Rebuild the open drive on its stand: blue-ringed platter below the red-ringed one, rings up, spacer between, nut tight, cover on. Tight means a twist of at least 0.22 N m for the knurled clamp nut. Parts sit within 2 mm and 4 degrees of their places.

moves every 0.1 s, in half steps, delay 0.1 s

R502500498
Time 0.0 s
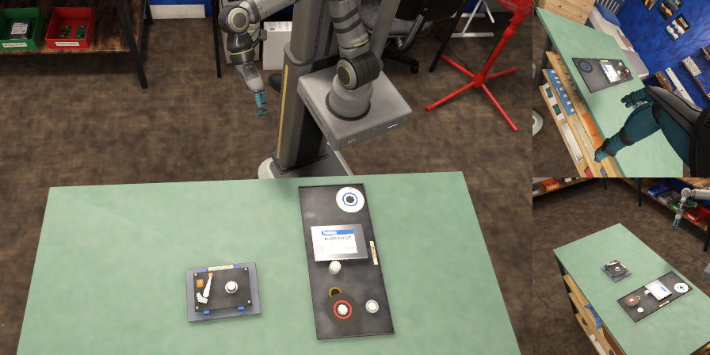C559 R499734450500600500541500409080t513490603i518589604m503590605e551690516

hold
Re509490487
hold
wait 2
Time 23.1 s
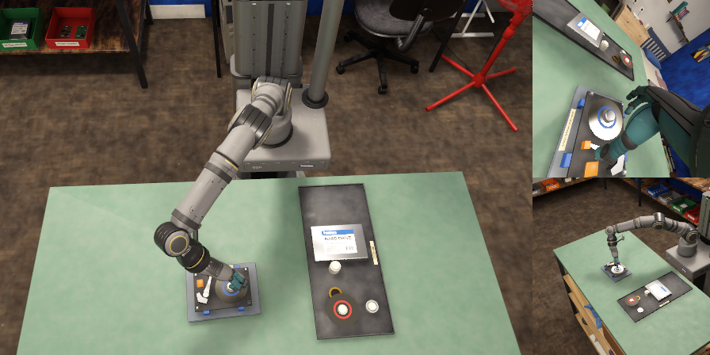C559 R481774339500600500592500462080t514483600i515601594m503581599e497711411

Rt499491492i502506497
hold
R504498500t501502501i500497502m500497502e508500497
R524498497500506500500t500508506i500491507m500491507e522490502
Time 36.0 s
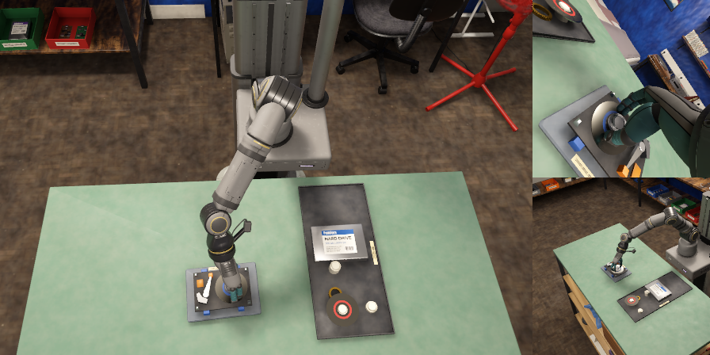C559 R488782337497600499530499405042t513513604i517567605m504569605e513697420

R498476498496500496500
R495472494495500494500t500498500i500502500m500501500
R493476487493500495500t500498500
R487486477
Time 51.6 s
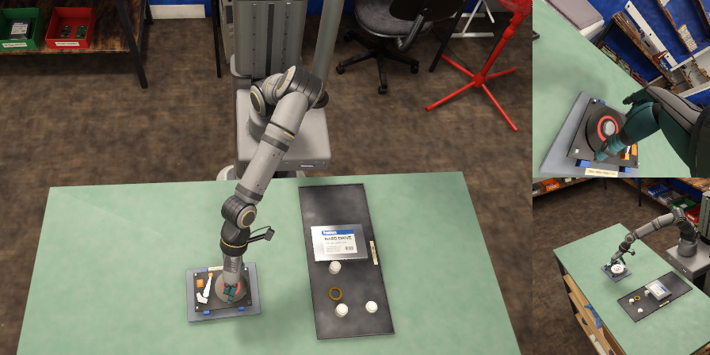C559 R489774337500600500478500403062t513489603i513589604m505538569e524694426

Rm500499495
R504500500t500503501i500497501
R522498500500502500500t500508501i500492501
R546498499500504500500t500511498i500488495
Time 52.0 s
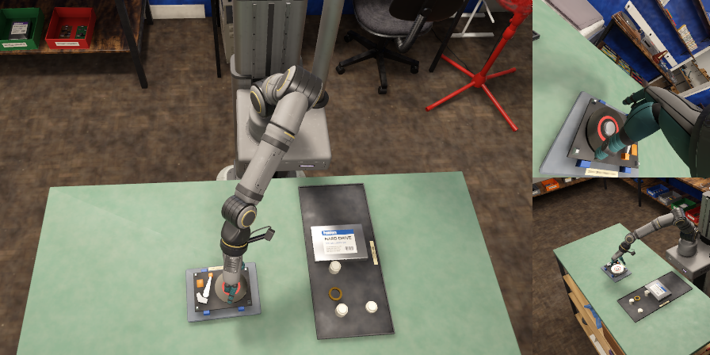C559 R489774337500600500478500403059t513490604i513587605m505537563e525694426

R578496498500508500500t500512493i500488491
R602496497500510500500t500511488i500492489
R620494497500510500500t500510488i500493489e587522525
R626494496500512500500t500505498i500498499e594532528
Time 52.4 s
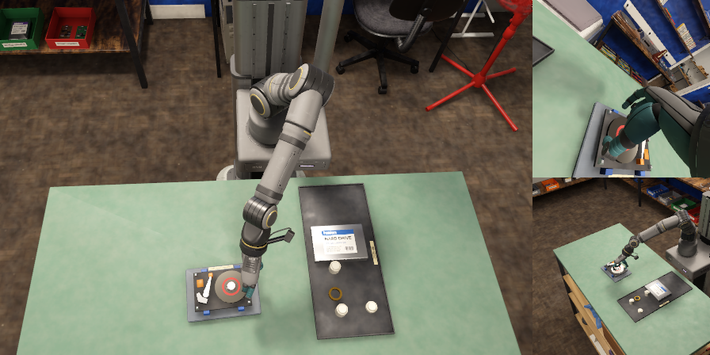C559 R502774336500600500473500404036t513506596i513572597m505537563e532695428

R628496496500510500500t500510499i501489497m500500498e594540528
R630498496500510500500t500502498i500498498m500500499
R630502496500508500500t500506497i501494498m500500499
R630504496500510500500t501514494i502487493m500500498
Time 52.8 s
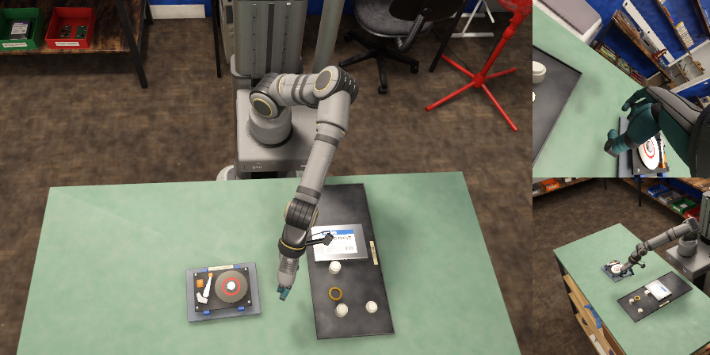C559 R524773336500600500468500405025t513513593i513565593m505537561e547701433

R628508496500510500500t500498498i500503499m500500501
R622514497500510500500
R602526499500508500500
R578536500500508500500
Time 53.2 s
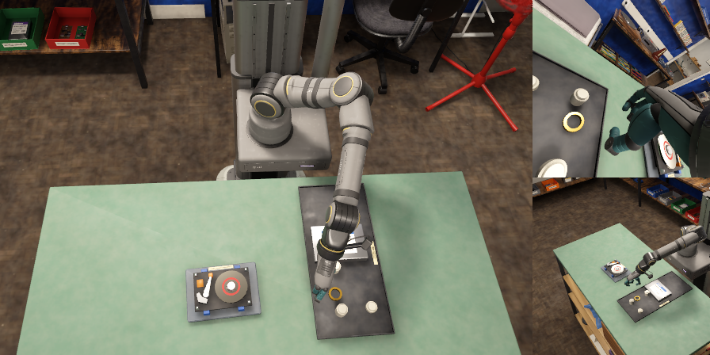C559 R546775335500600500462500407024t513514590i514565591m505537562e558710437

R550542499500506498500
R528542499500506498500
R512536499
R502526500
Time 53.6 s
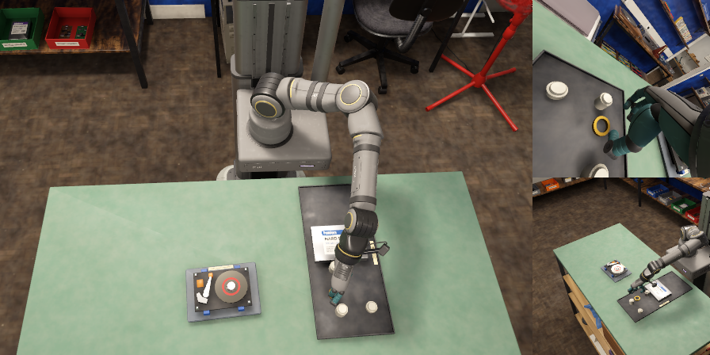C559 R554781335500600500459500409028t513511590i513568591m505537562e563717437

R500516500
hold
hold
hold
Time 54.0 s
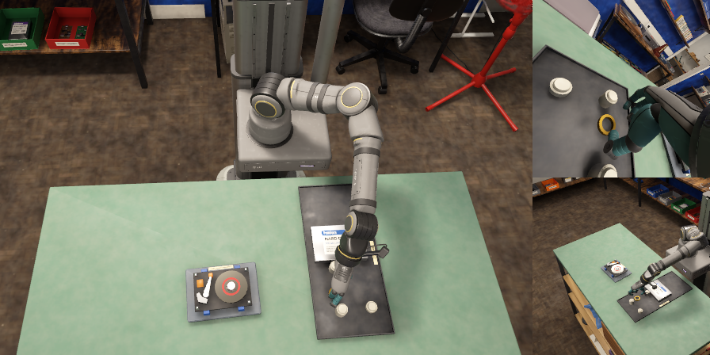C559 R555784335500600500458500409028t513511590i513568591m505537562e564719437

R498510498
R498520498e508518497
R498530498500502500500e508522497
R500532498
R500530500
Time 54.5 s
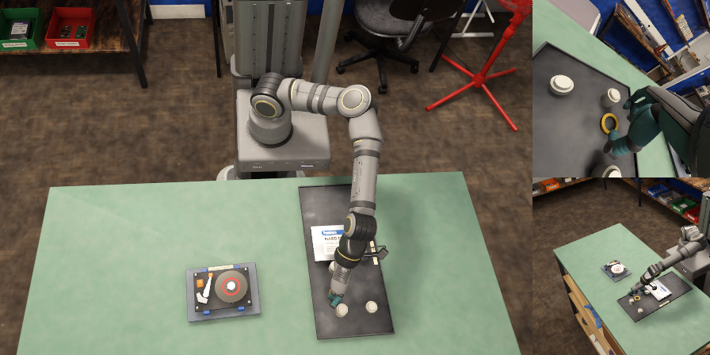C559 R555787335500600500458500409028t513511590i513568591m505537562e565721436

R500526500
R498522500
R498518500
R498514498
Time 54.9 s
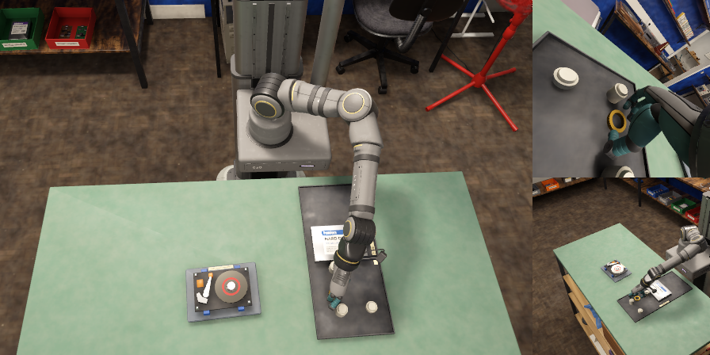C559 R555792335500600500457500410028t513511590i513568591m505537562e565723435

R498510498
hold
hold
Rt500502500i500497500
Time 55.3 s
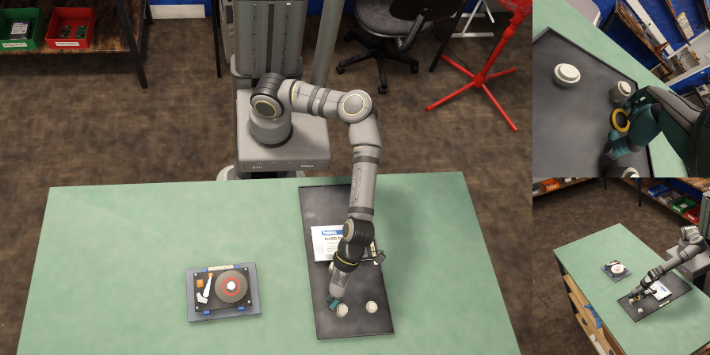C559 R555793335500600500457500410028t513511590i513567591m505537562e565724435

Rt500505500i500495500
hold
R498502500i500495500
Rt501503500i501496501
Ri501496501
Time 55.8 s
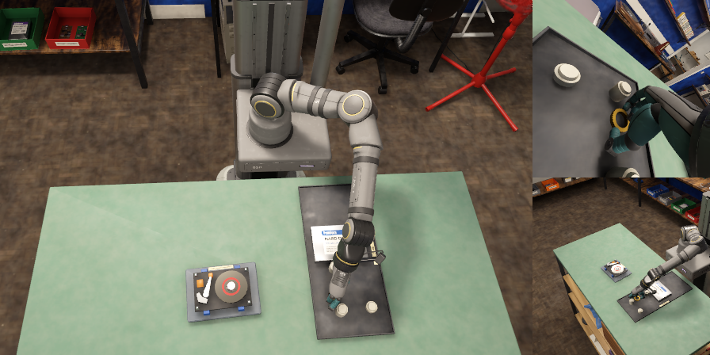C559 R555794335500600500457500410021t513516590i514562591m505537562e565724435

Ri500498501
Rt500499500i500499500
Rt499501500i500497499m500500497
Rt499502499i500496498
Rt500505499i501494499
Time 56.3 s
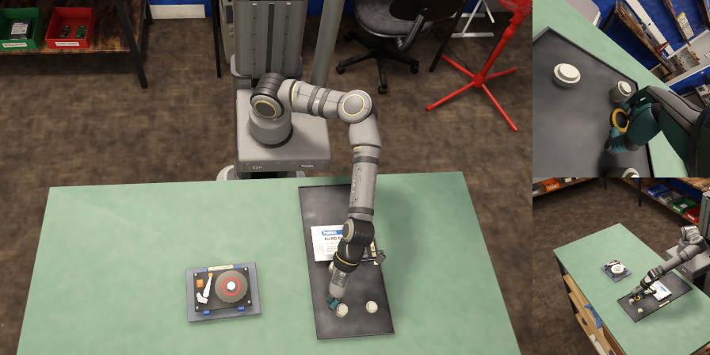C559 R555794335500600500457500410020t514516591i514560591m505537561e565724435

R498500500m500500497
hold
Rm500500497
Rm500500497
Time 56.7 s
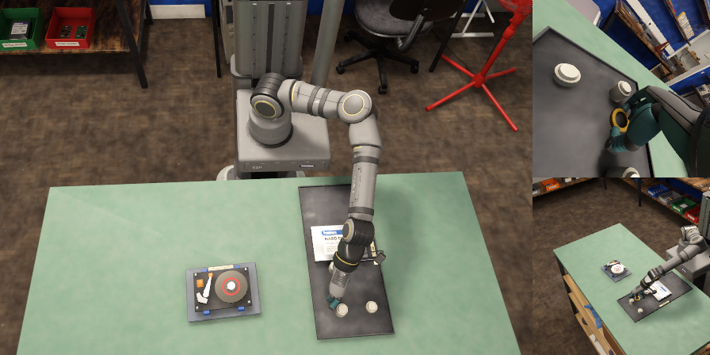C559 R555794335500600500457500410018t513517591i514559591m505537558e565724435

hold
hold
R498496500m500500498
R498490500
R498478500
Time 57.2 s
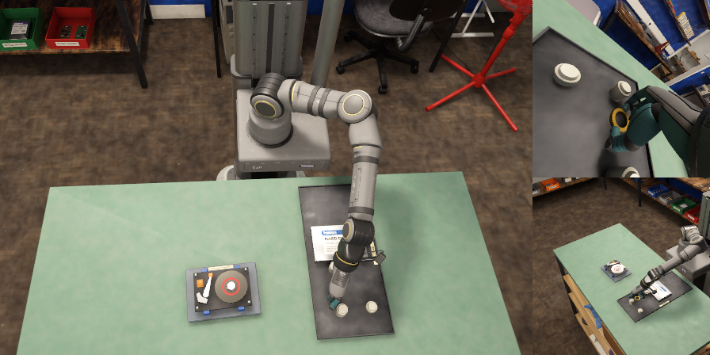C559 R555793335500600500457500410018t514517591i514560591m505537554e565724435

R498464498m500501499
R498456498
R500454500
R500454500
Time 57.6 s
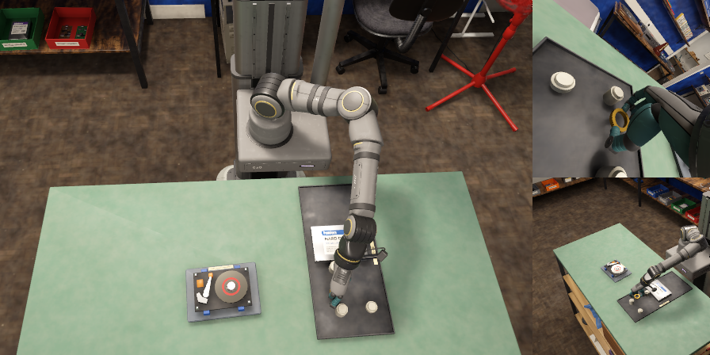C559 R555788335500600500457500410019t514517591i514560591m505538553e565721436

R498452500
R492454499
R488454499
R474458501
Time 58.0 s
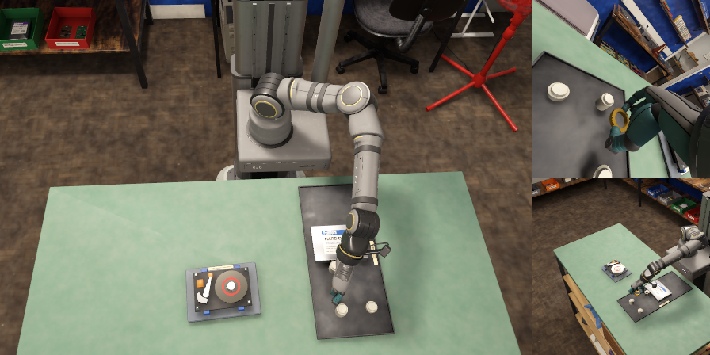C559 R555780335500600500458500409019t514517591i514560591m505538553e564718437

R458462501
R428470502500498500500
R401478501e469460493
R380486503e460456488
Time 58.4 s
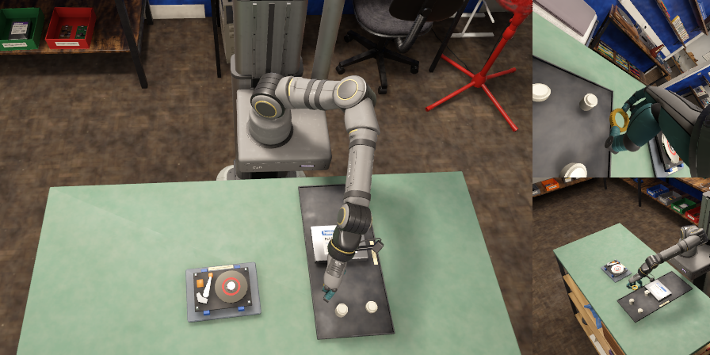C559 R547774335500600500458500409019t514517591i514560591m505538553e561713437

R367490502500498500500e452454481
R362492503e441452476
R360496503500498500500e435454473
R360500503500498500500e429460472
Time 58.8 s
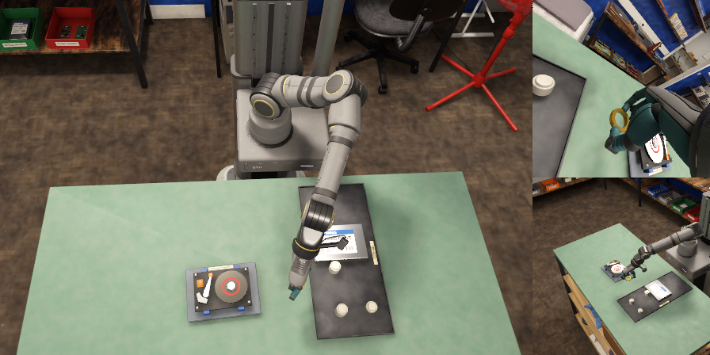C559 R525772336500600500459500409019t514517591i514560591m505538553e553705434

R360504505e424466468
R362506505500498502500e420470468
R368508504500498500500e422476468
R388514502500498500500e431486471
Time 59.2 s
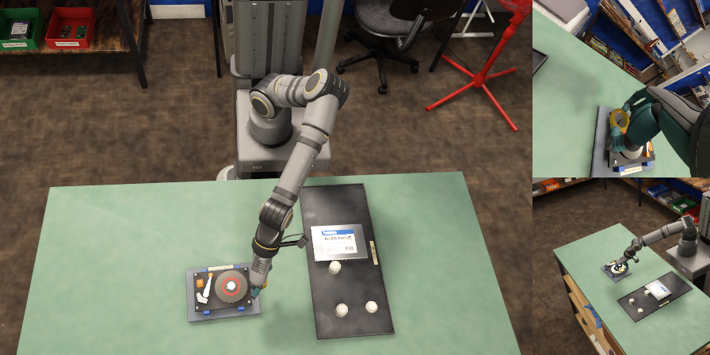C559 R502773336500600500460500408019t514517591i514560591m505538553e541699429

R412520502e443494474
R442528502500498500500e459500478
R464532500
R480530500
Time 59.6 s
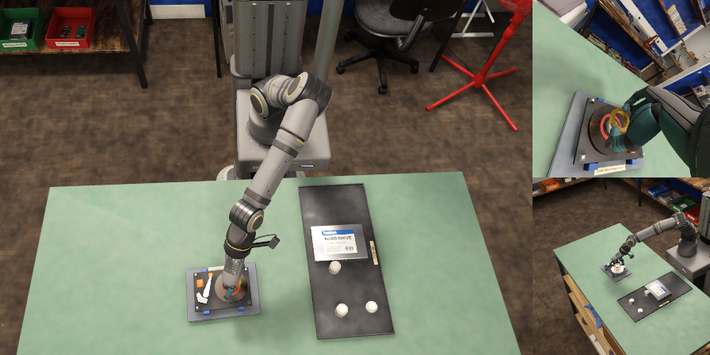C559 R488777337500600500461500408019t514517591i514560591m505538553e530698424

R490526501
R496516500
hold
hold
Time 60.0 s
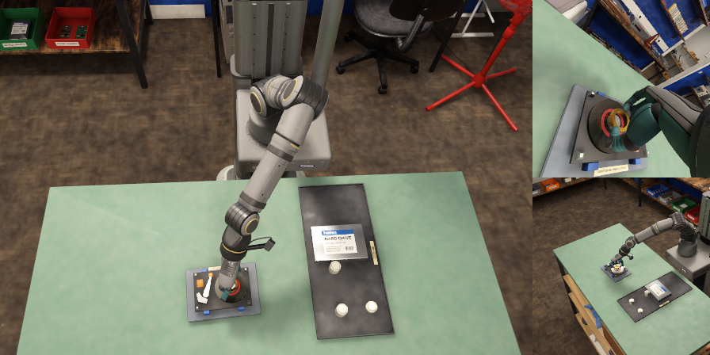C559 R486781337500600500461500408019t514517591i514560591m505538553e528698422

hold
R500504500
R498508500
R498510500
R498510500
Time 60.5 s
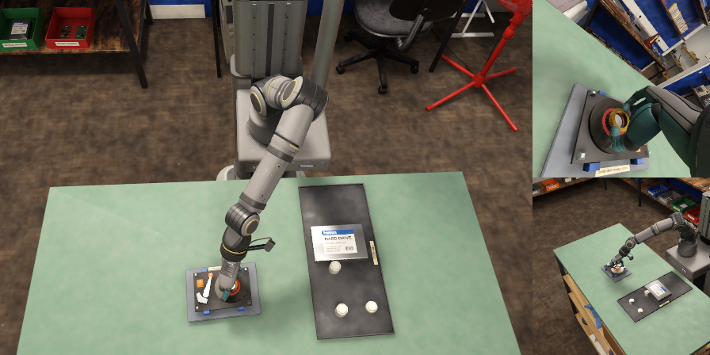C559 R486782337500600500461500408019t514517591i514560591m505538553e528698422

R500508500
R500508500498502500500
R500506500500516500500t501504499i500495499
R500504500500530500500t501502500i500497500m500500501
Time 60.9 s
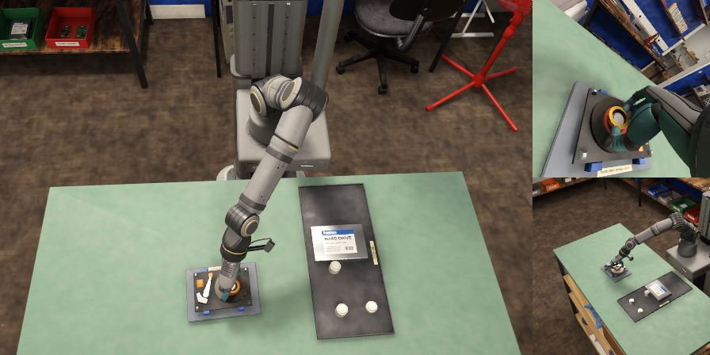C559 R486783337500600500461500408018t514518590i514559591m505538553e528699422

R502504500500542500500m500500502
R500504500500548500500t501503500i501495499
R500502500500550500500t501503499
R502502500500550502500i501494498m500500499
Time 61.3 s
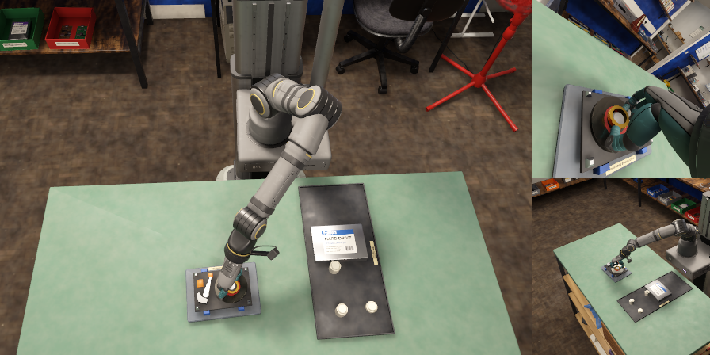C559 R486784337500600500440500420018t514518590i514559592m505538555e537704420

R502502500500550502500t501504499
R502502498500550502500
R502502500500550500500m500500499
R502502498500550500500
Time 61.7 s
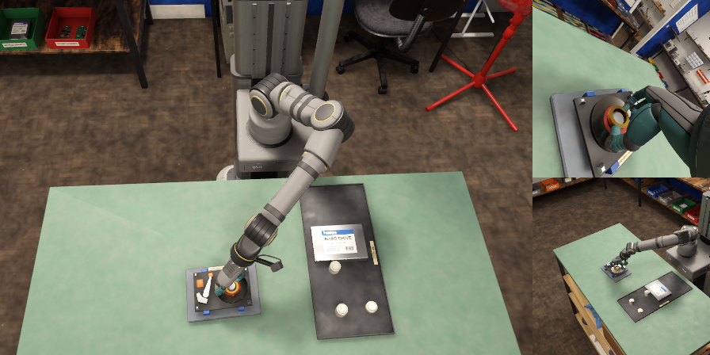C559 R486783337500600500420500440017t514518590i514559592m505538554e546715418

R502502498500550500500
R502502498500550500500e512560483
R502502500500550502500
R502502500500548502500
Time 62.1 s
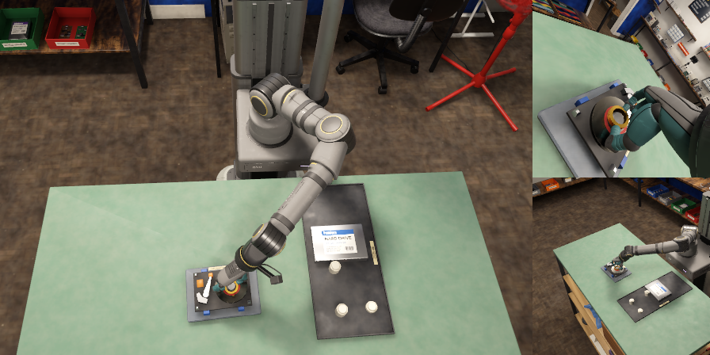C559 R486783337500600500406500465017t514519590i514559592m505538553e550725416

R502504500500548500500
R500502500500550500500
R500502498500550500500
R500502498502548500500
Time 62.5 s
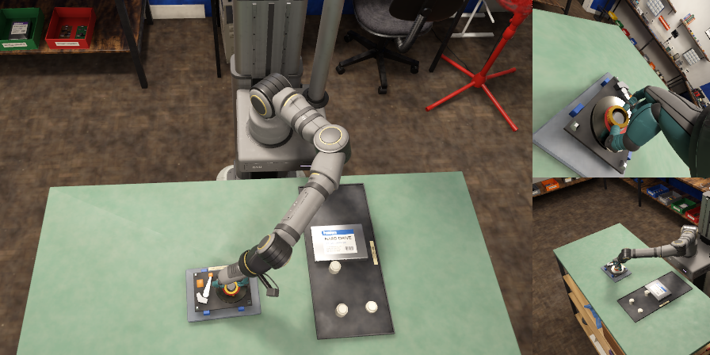C559 R486783337500600499400500493017t514519590i514559591m505538553e549732413

R500502500502534500500
hold
hold
hold
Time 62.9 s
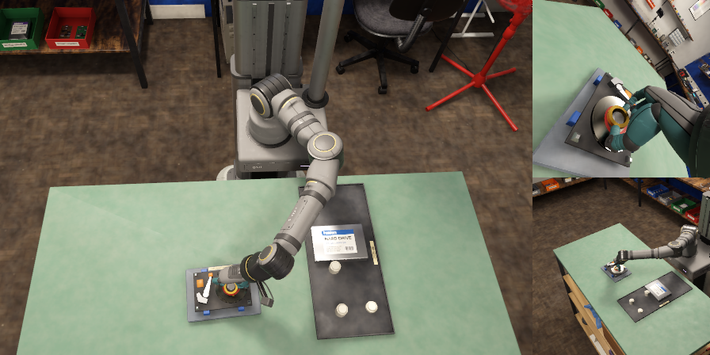C559 R486784338500600500401500511017t514519590i514559591m505538553e545735409

hold
R500498500498496500500
R498496500494488499500
R498494502488478499500
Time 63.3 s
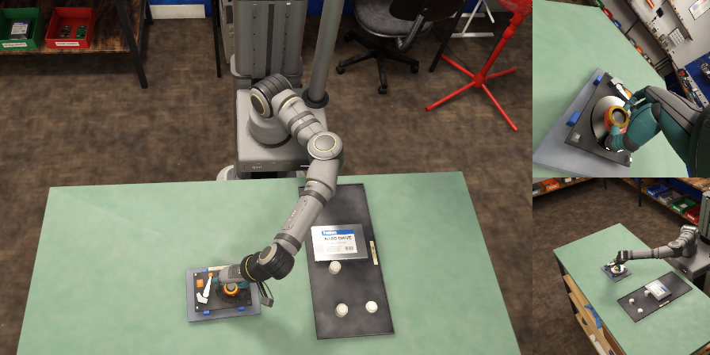C559 R486783338499600500401500510017t515518590i514559591m505538553e545735409

R496494502482468500500t499503499
R498496504478460500500t499501500i501496499m500500501e543472540
R497498506476458501500m500500502
R497500506476458501500m500499503
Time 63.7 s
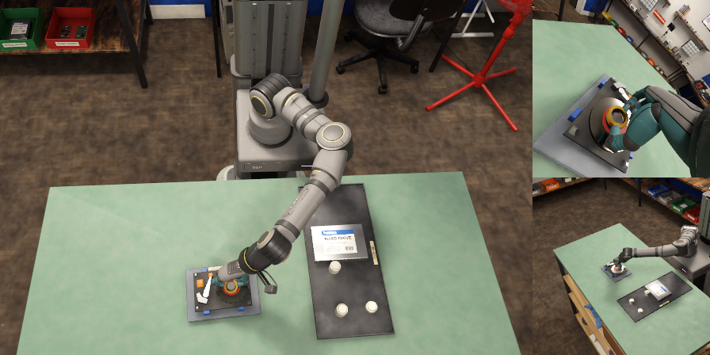C559 R486783338501599489400500491017t514518591i514559592m505538554e550731414

R496500504478460500500
R496498504484472502500
Rt499503499i500495499
Rt499502499
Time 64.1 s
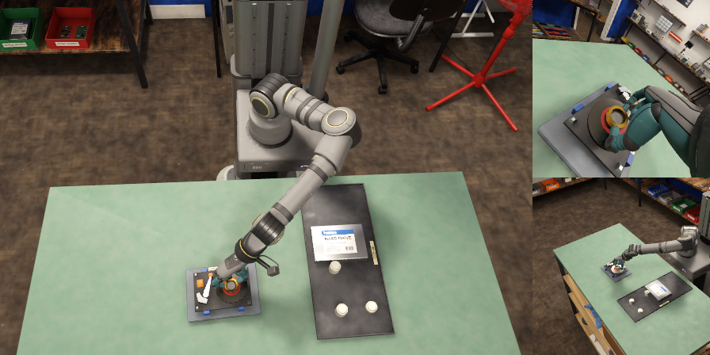C559 R486783338504598479404498471017t514518591i514559592m505537556e554723420

Ri500496499
hold
R498500498t501501499m500500501
hold
hold
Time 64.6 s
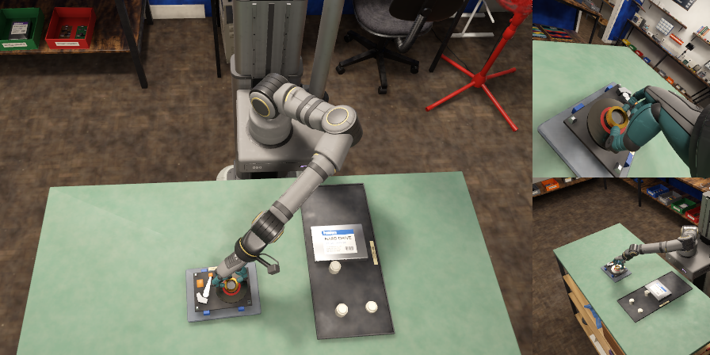C559 R486783338504597478405497470017t513518591i514559592m505537556e554722421

R498502500
R498504498
R498506498
R498504498500498498500
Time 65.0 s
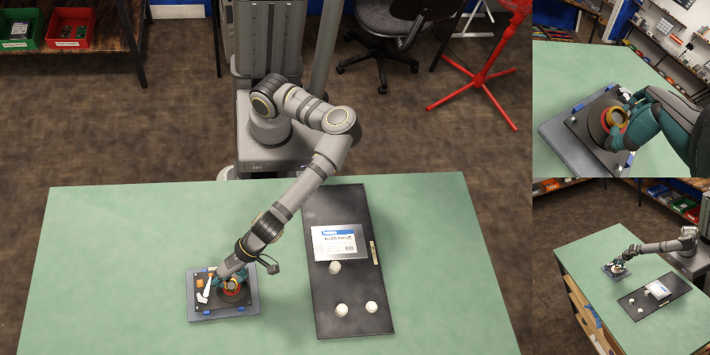C559 R486783338504597478405497470017t514518591i514559592m505537557e554722420

R498504500
hold
R498502498500500500500
hold
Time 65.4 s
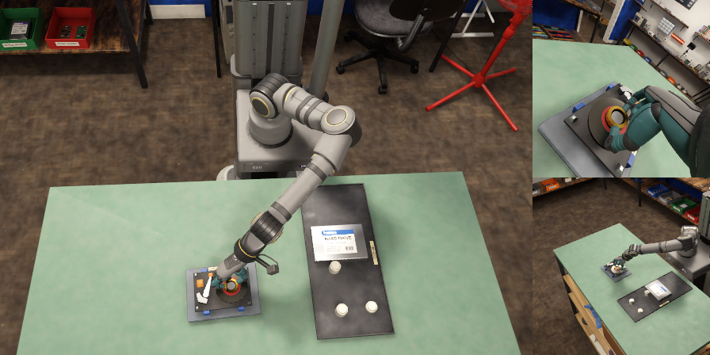C559 R486784338505597478405498470017t514518591i514559592m505537557e553722420

hold
Rt499502499
Ri501495498m500500499
Rt499503499
Rm500500498
Rt499504499i501494498m500500498
R500502500500508500500m500500498
